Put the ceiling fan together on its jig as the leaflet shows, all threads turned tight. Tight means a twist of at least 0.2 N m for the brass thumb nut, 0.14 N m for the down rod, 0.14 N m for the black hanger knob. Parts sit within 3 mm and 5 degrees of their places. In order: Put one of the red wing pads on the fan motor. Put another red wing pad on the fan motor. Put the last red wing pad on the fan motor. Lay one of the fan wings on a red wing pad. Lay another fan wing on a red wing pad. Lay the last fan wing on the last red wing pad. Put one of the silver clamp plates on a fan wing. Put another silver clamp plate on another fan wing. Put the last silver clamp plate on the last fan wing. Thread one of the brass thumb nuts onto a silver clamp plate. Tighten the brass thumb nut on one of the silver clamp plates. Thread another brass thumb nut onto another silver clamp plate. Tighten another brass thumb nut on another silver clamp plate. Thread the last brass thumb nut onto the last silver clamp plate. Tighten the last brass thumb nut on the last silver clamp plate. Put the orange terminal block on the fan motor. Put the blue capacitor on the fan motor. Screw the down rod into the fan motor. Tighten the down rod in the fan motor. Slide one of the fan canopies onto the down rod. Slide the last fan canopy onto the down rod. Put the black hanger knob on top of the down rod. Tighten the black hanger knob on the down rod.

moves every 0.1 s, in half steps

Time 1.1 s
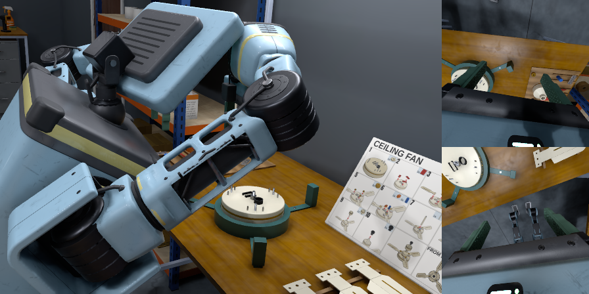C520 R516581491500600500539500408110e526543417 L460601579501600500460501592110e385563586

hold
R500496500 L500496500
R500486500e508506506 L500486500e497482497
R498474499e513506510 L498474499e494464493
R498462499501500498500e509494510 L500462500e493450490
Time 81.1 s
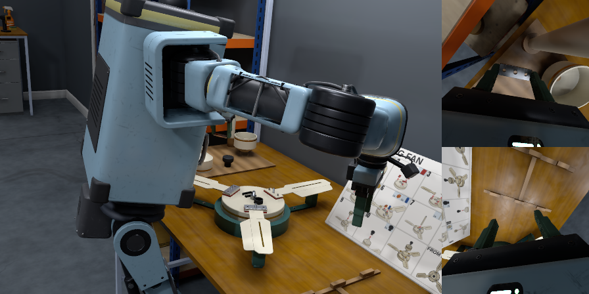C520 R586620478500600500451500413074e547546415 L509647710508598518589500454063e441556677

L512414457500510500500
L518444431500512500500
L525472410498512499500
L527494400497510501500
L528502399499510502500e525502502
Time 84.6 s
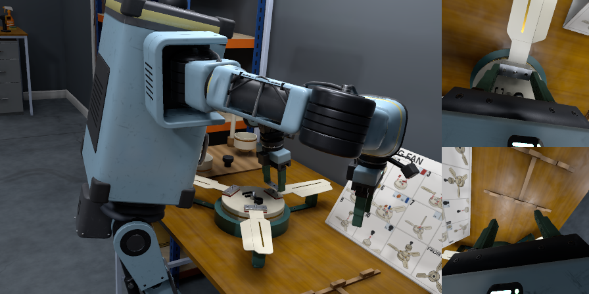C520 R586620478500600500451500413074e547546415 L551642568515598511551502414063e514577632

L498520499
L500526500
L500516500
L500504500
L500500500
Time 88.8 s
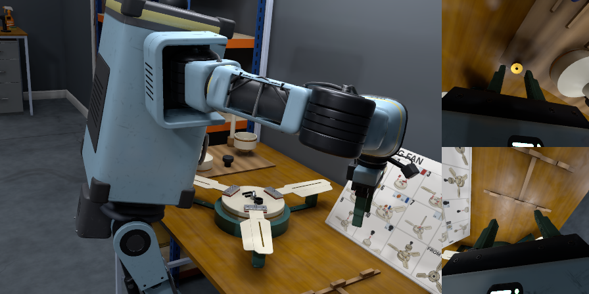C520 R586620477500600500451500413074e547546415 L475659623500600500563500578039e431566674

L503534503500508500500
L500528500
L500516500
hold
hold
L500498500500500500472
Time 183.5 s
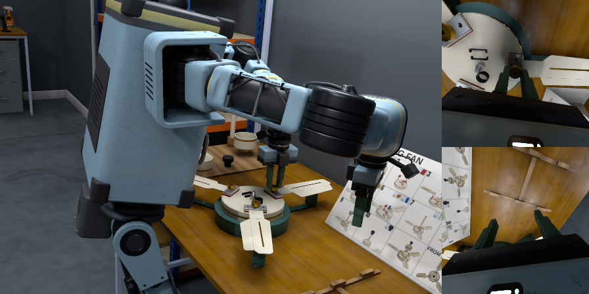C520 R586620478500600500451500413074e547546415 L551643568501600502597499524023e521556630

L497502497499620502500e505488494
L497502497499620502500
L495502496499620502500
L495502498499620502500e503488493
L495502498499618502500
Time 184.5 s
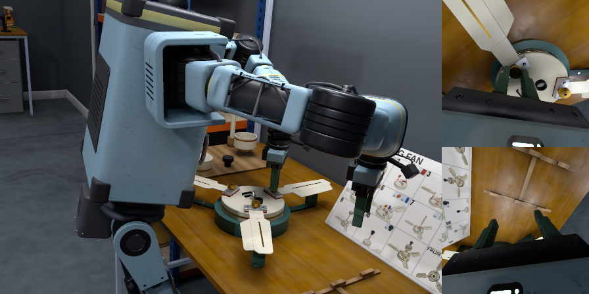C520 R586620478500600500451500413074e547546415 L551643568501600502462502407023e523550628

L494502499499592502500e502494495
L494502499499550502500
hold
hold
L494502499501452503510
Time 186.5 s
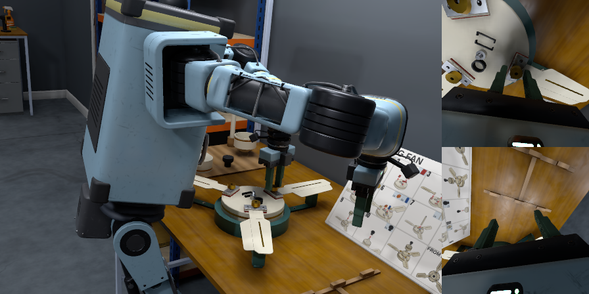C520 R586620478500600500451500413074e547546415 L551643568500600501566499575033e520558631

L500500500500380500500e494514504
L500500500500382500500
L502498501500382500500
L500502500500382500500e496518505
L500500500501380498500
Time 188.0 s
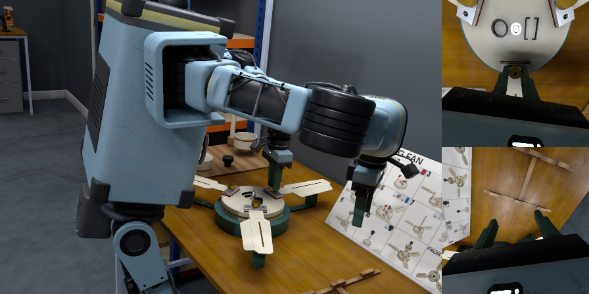C520 R586620478500600500451500413074e547546415 L551643568501600501479499598024e519562633

L500500500499618502500
L501500498501618503500
L499500497500620500500e508482493
L499500497498622499500
L499500497500620500500
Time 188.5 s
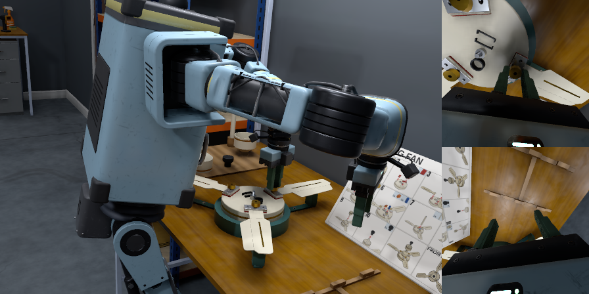C520 R586620478500600500451500413074e547546415 L551643568500600502579499562024e521557631

L497500497499620502500e506484492
L497500497499620502500
L497500497499618502500
L495500496499620502500e505488494
L495500496499620502500
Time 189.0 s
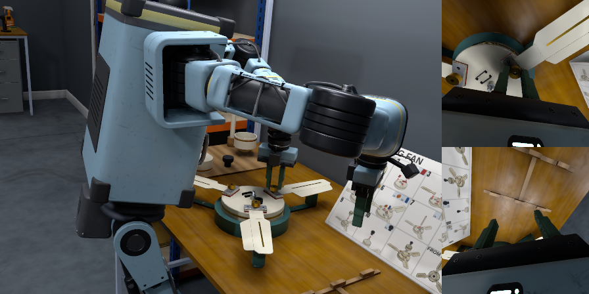C520 R586620478500600500451500413074e547546415 L551643568501600502590500456024e522554629

L495500496498620504500
L495500496498618504500e503488493
L493500497499616502500
L493500497499614502500
L493500497501614503500e505492494
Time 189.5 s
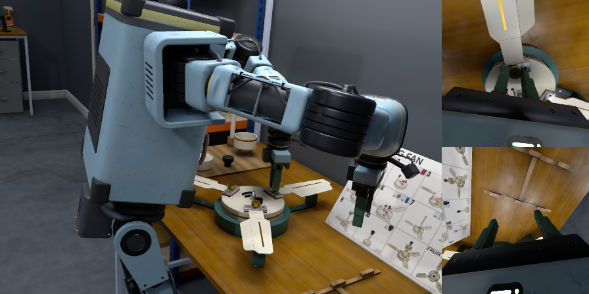C520 R587620477500600500451500413074e547546415 L552643568501600501502501400024e522551628

L492500499501614503500e506490492
L495500498499616502500e502490495
L499500497497590501500
L500500496499544502500
hold
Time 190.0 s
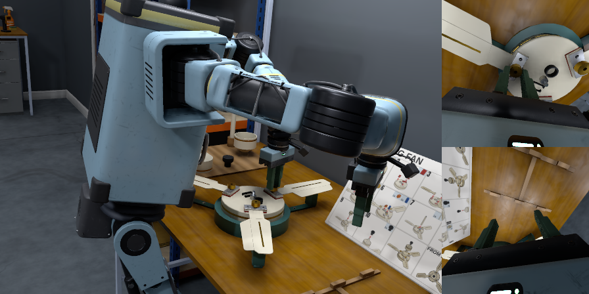C520 R586620478500600500451500413074e547546415 L551643569500600502428502430023e523549627

hold
L498500495498526499500
L498500495498546499500
L498500495497536501500
hold
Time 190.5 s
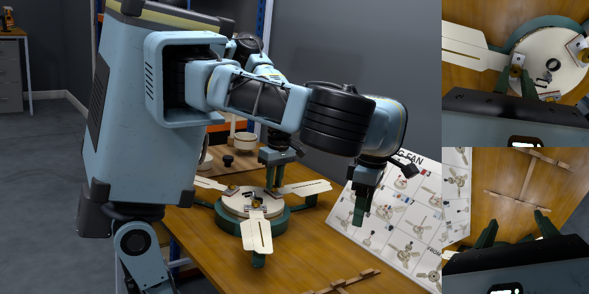C520 R586620478500600500451500413074e547546415 L551643569500600502416501446023e523549627

hold
hold
L498500495500462500510
L498500495500418500500e500502500
L498500499500400500500
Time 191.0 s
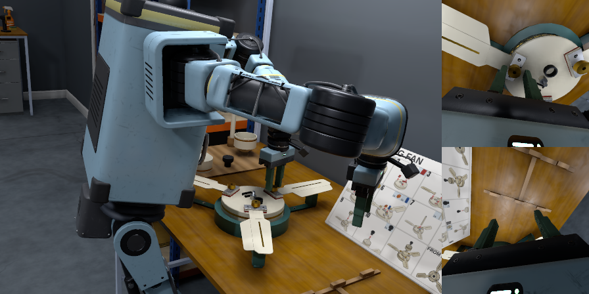C520 R586620477500600500451500413074e547546415 L551643568500600502435502424033e523549627

L500500500500396500500
L500500500500398500500e498506504
L500500500501398498500
L500500500501398498500
L500500500500412500478
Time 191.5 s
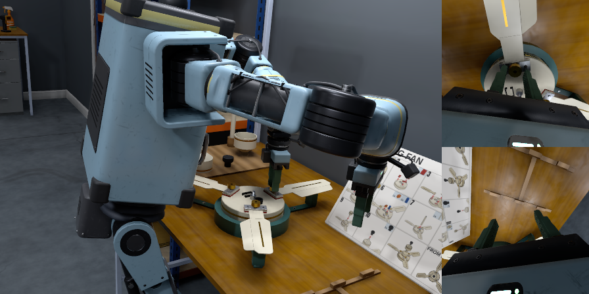C520 R586620478500600500451500413074e547546415 L551643568501600501525501403033e522552628

L501500503500488500500e501498498
L500500500500568500500
L498500499500608500500
L500500500499616502500e505490494
L501500498499616502500
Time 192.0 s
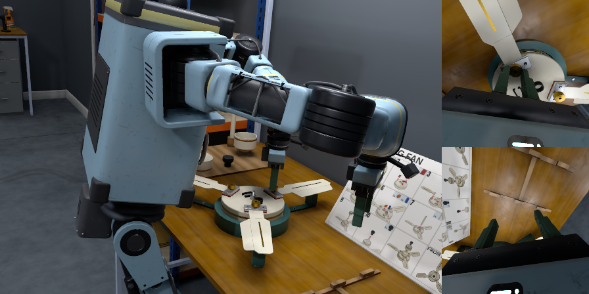C520 R586620478500600500451500413074e547546415 L551643568500600502476501403023e523550628

L501500498500614500500
L499500497498586499500
L497500497498538499500
L497500497
L497500497499502502500
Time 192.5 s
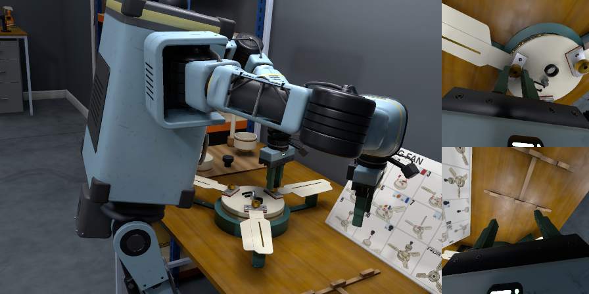C520 R586620478500600500451500413074e547546415 L551643568501600502427502432024e523549628

hold
hold
L497500497499522502500e502494496
L497500497497542501500
L498500495498532499500
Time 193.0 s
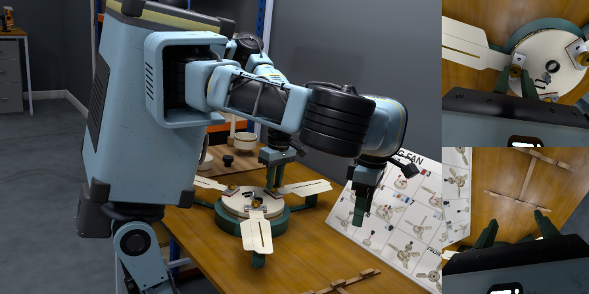C520 R586620478500600500451500413074e547546415 L551643568500600502417501444023e523549627

hold
hold
L497500497499502502511
hold
hold
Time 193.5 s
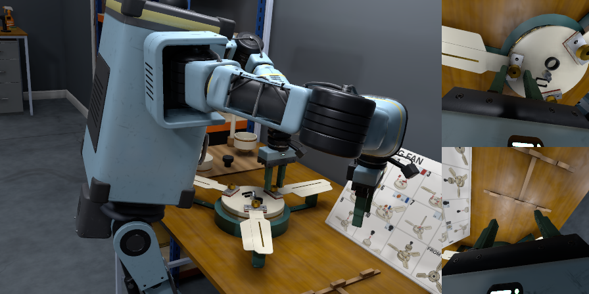C520 R586620477500600500451500413074e547546415 L551643568500600501414501449034e523549627

hold
L499496502500498500500
L499474502500490500500
L499454506500480500500
L496456524502456501500e489466526
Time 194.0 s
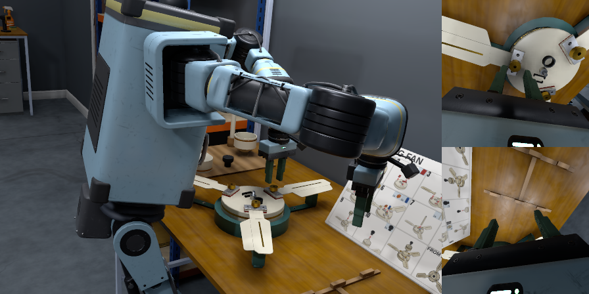C520 R586620477500600500451500413074e547546415 L551636569500600501421501439034e523546629

L492472542502434501500e482474536
L492486553500426500500e475486546
L491494559500424500500e472492549
L489502563501422503500e470496548
L489504563502422501500e468498547
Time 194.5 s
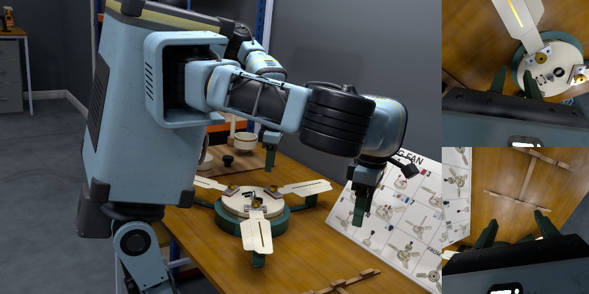C520 R586620478500600500451500413074e547546415 L548634585499600501480501402034e516541641

L489504563500422500500e465500548
L489506565500422500500e464500547
L490508566500424500500e463502545
L491508564502424501503e462504542
L489510559502430501500e464506536
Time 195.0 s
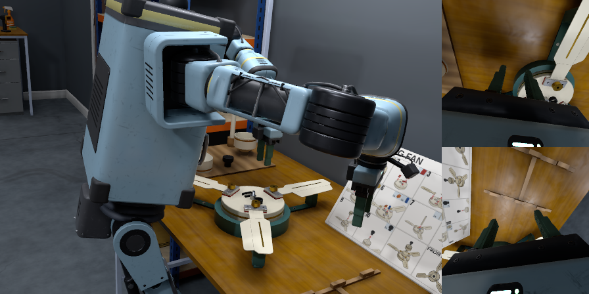C520 R586620478500600500451500413074e547546415 L545636602499600500550501414037e506542653

L491510555502436501500e464504532
L489510554500436500500e465504530
L488510556500434500500e462504531
L482512560499430502500e459508534
L481510562502426501500e455506532
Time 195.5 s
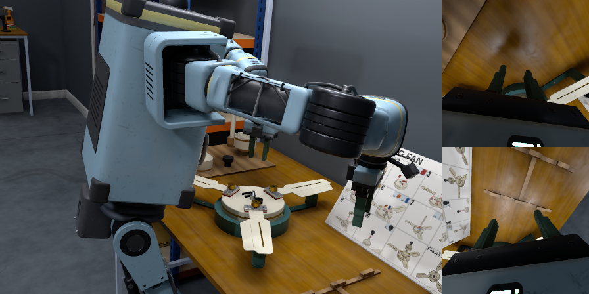C520 R586620478500600500451500413074e547546415 L541639618499600499592501461037e495543662

L478512560502424501500e453506532
L476510559500422500500e447510531
L474512558500422500500e438526531
L473510560502422501500
L468512558502424501500
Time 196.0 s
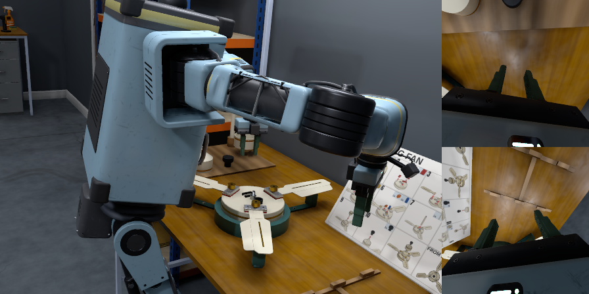C520 R586620478500600500451500413074e547545415 L533642634500600499595500533037e480547671

L467512555502424501500
L467510553500422500500
L467510555500422500500
L463512554500424500500e448502514
L461512553500422500503e449500512
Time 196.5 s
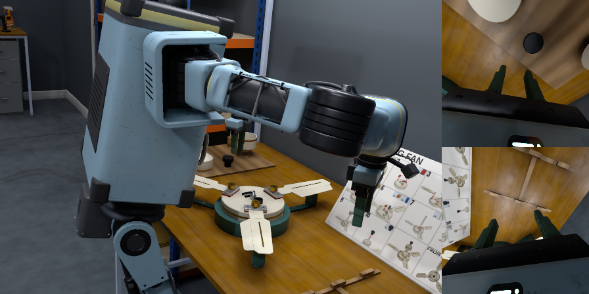C520 R586620478500600500451500413074e547546415 L523645649501600499549500587038e465550676

L459510552500422500500e448502509
L457510551501424503500
L457512551501424503500
L457512551500422500500
L456512550500422500500
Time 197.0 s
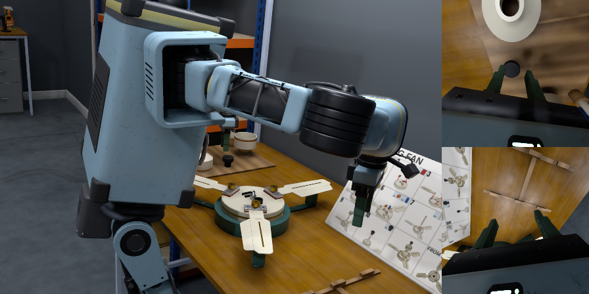C520 R586620478500600500451500413074e547546415 L511648663501600500477500597040e450551678

L456512548500424500500
L455510548502424501500
L452510549501422503500
L452512549499422502500
L451512546500424500500
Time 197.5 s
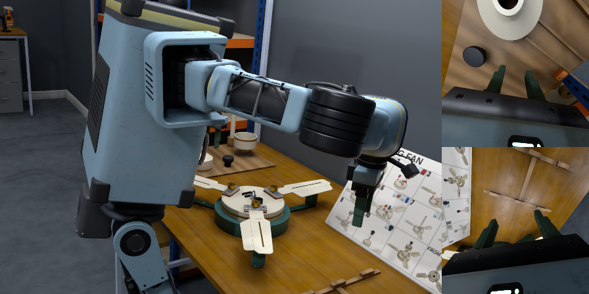C520 R586620478500600500451500413074e547546415 L498651676500600500418500557040e437551677

L451510546500424500500
L450510548500422500500
L449512545500422500500
L447512544499424502500
L449512545501426503500
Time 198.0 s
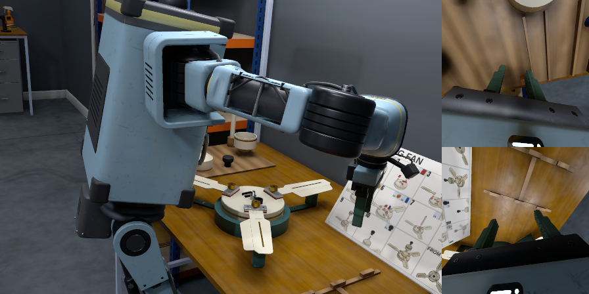C520 R586620478500600500451500413074e547546415 L484654689500600500401500488040e427550675

L451510542502428501503
L459508532500442500500
L472506525500458500500
L485504513500478500500
L496502505
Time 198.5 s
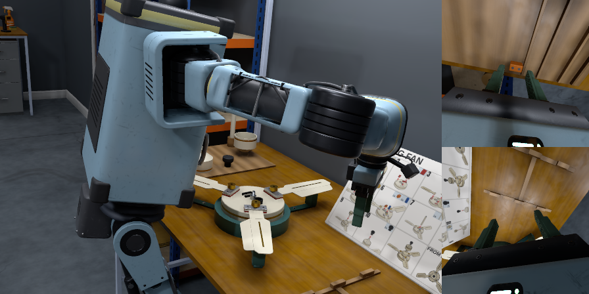C520 R586620478500600500451500413074e547546415 L476656695500600500414500449043e422550674

hold
L500500500500500500500
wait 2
L501514498
L500526496500498500500
L499528497
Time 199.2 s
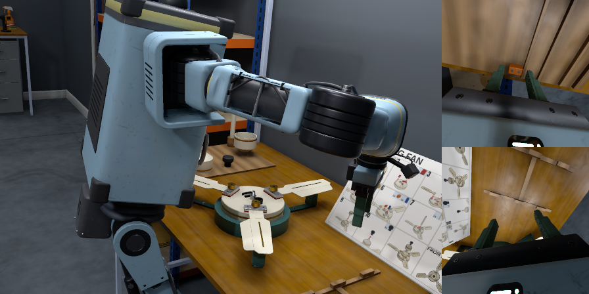C520 R586620478500600500451500413074e547546415 L476659695500600500414500449043e424550675

L498522499
L498512499
L500504500
hold
hold
L500500500500498500471
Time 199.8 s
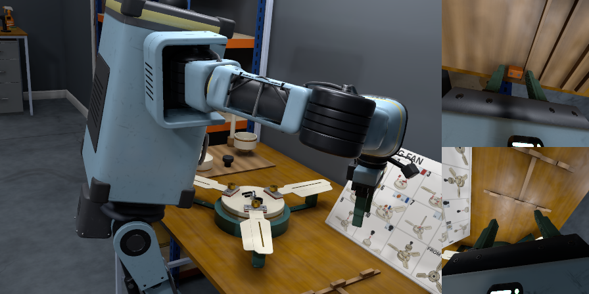C520 R586620478500600500451500413074e547546415 L476662695500600500414500448043e426551675

hold
hold
hold
hold
hold
L502472501500506500500
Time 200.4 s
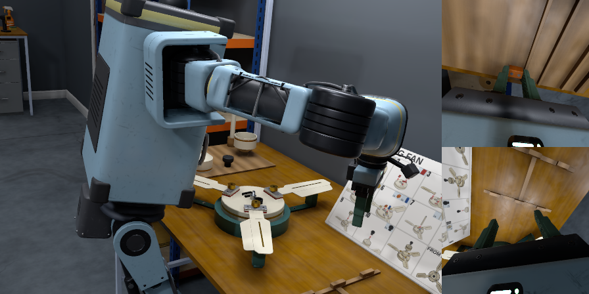C520 R586620478500600500451500413074e547546415 L476661695500600500414500448026e426551675

L506442496502516501500
L521428477500534500500
L539430456500552500500
L555446441500560500500
L564464430500562500500
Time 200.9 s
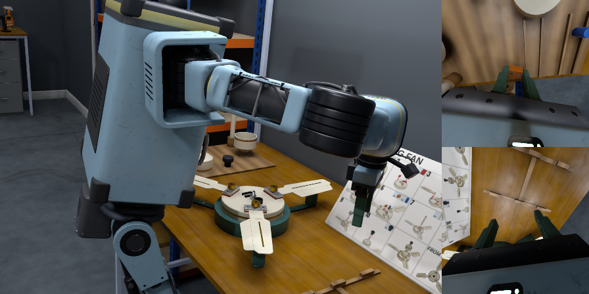C520 R586620477500600500451500413074e547546415 L485644685500600500401500487026e420548674

L568478425500562500500
L568484425500558500500
L563490432500552500500
L556496438498546499500
L553498440498542499500e558506508
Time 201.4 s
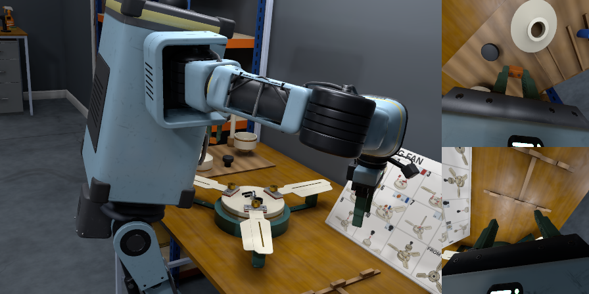C520 R586620478500600500451500413074e547546415 L503641666500600500407500537026e433551677

L550498441500540500500e560504507
L554498434500546500500e568506504
L556500420500554500500
L556496413498558499500
L552498409498560499500
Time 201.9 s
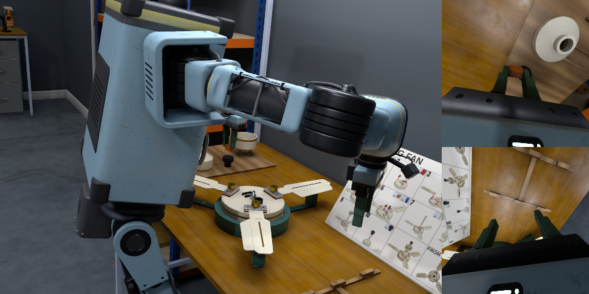C520 R586620478500600500451500413074e547546415 L518641646500600500436500576026e453553677

L548496407500560500500
L542496405500560500500e590506481
L534498404498560499500e588504476
L529498401498562499500
L522498398500562500500
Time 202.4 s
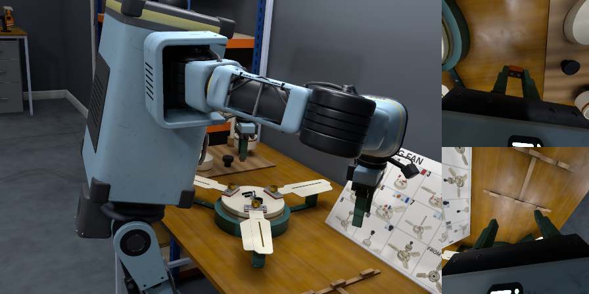C520 R586620478500600500451500413074e547546415 L528640619500600500489500599026e477556672

L517496398500560500500
L510496410498552499500
L505498421498546499500e561502462
L503498425500544500500
L501498424500544500500
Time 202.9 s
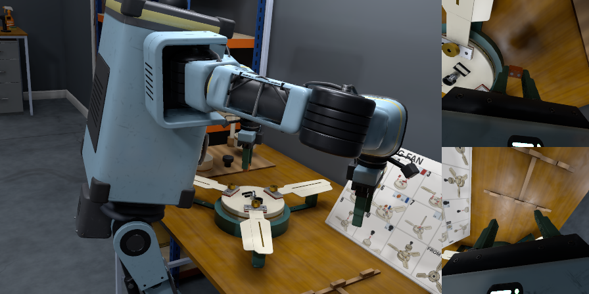C520 R586620478500600500451500413074e547546415 L531639595500600500536500593026e496558660

L500500412498550499500
L500500402498556499500
L502502398500560500500e570504422
L501504400500560500500e565502417
L501510419498550499500
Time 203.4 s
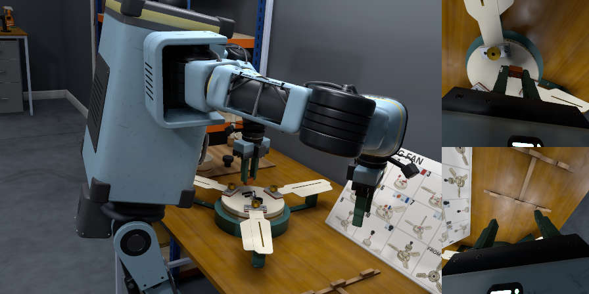C520 R586620477500600500451500413074e547545415 L531640569500600500578500562026e514560641

L500518445498536499500
L500512471498520499500
L500504491500508500500
hold
hold
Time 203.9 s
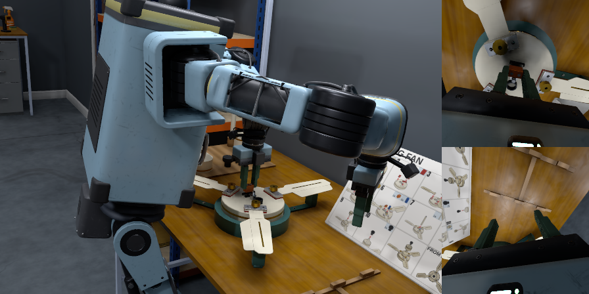C520 R586620478500600500451500413074e547546415 L531642564500600500586500551026e518562635

L500506504503498499500
L502512505
L501514503
L500512500
L500508500
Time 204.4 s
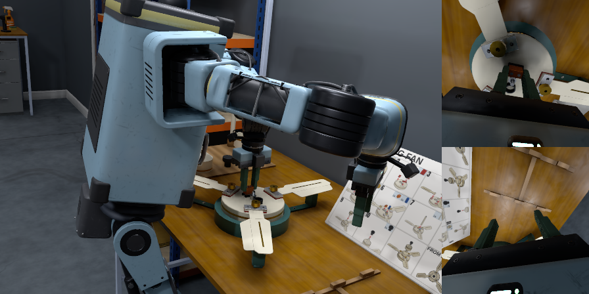C520 R586619478500600500451500413074e547546415 L532644564500600502586499551026e518563634

hold
hold
hold
L500498500
L500486500
L500476500
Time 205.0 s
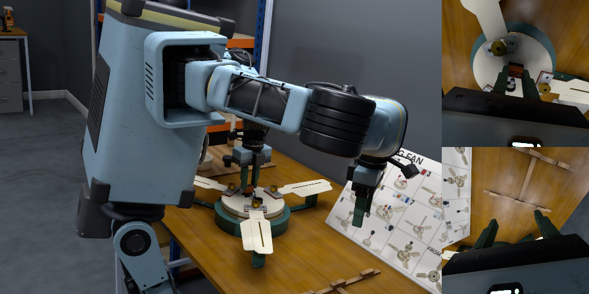C520 R586620478500600500451500413074e547546415 L532642564500600501586499551026e518562635

L500478500497502501500
L500488500
L500496500500500500500
hold
hold
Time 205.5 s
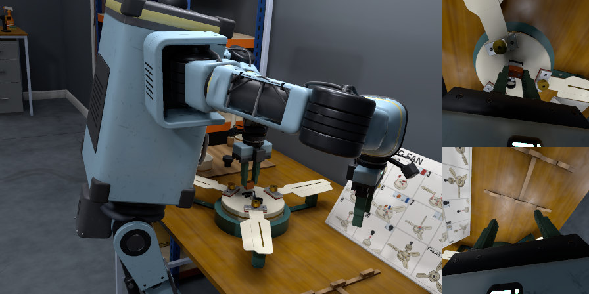C520 R586620478500600500451500413074e547546415 L531640564500600500586500551026e518561635

L501506498
L501512498
L501516498503500499500
L500516500
L500516500
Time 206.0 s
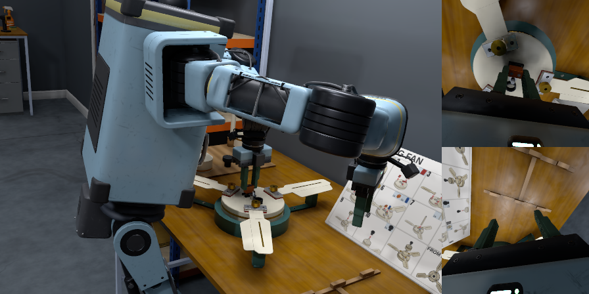C520 R586620477500600500451500413074e547546415 L532644564500600502586499551026e518563634

L500516500
L500510500
hold
hold
L500508500
L500516500
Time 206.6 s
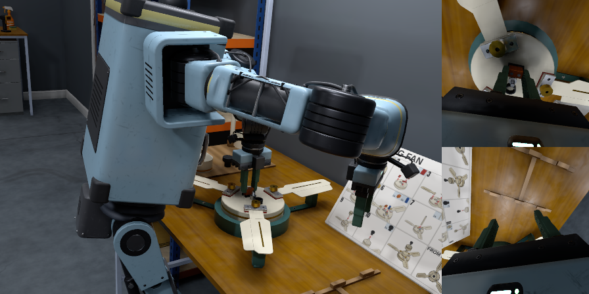C520 R586620478500600500451500413074e547546415 L532646564500600502586499551026e518564634

L500522500e502506495
L498528499
L498530499
hold
hold
hold
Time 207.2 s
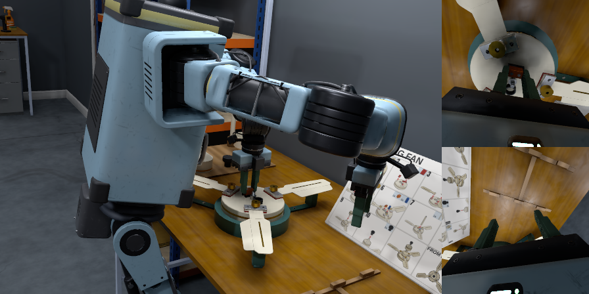C520 R586620478500600500451500413074e547546415 L532646564501600502586498551026e518564633

L500520500
L500512500
L500504500
L501498498
L501496498
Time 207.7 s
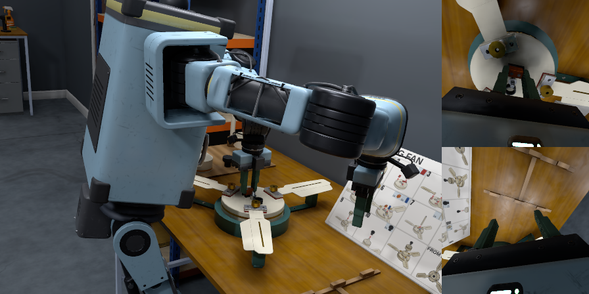C520 R586620478500600500451500413074e547546415 L532646564501600502586499551026e518564634

hold
hold
hold
L500496500500500500510
hold
hold
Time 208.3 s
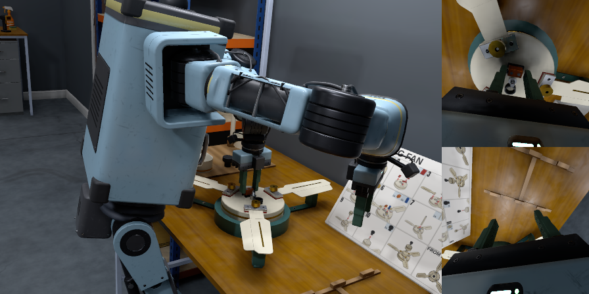C520 R586619478500600500451500413074e547546415 L532645564501600502586498551036e518563633

hold
L498498499
L499474502
L498450510
L488448541500498500500
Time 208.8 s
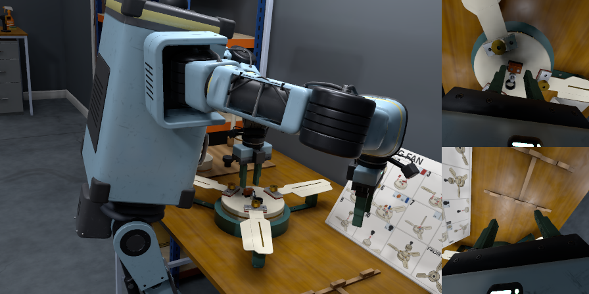C520 R586620478500600500451500413074e547546415 L532640565501600502586498551036e518560635

L479460576
L475474596499498502500e443466584
L472486601499496502500e432470584
L472494601e423478579
L474498598500498500500e416482574
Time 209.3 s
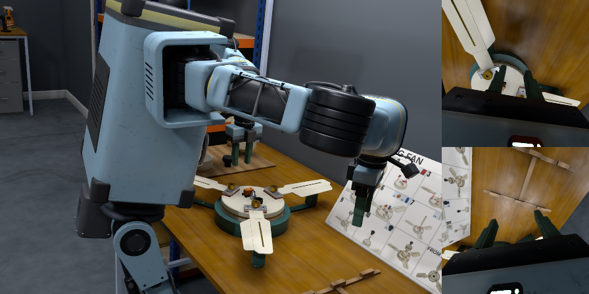C520 R586620478500600500451500413074e547546415 L525633589500600501585499553036e502552657

L476500588500498500500
L480502579
L479502576502498501500
L477502577
L471502585500496500500
